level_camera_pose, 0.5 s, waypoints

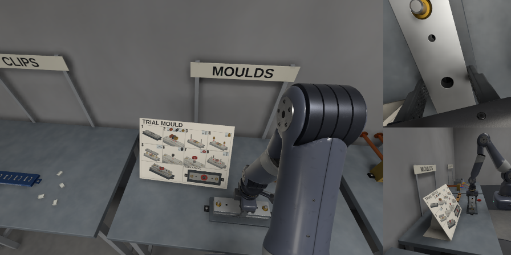R 202 734 307, 0 100 0, -10 0 -100, 58. Base. Camera 796, 0 69 72, 100 0 0
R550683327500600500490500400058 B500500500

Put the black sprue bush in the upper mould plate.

R550683327500600500491500400046
